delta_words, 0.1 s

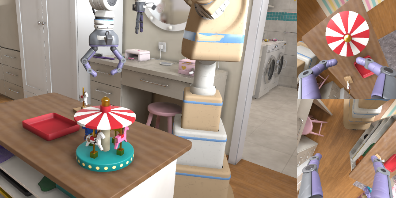R -47 84 1523, 0 100 0, -13 0 -99, 126, tips 0 -74 146, 0 74 147. L -135 196 860, 0 100 1, -93 1 -38, 44, tips 0 31 134, 0 -29 130. Base. Camera 1177, 2 30 95, 100 -5 0

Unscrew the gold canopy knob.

R right 0 L left 2 down 22 near 14 ccw 5 open 1t500503499i500500500 B500500500
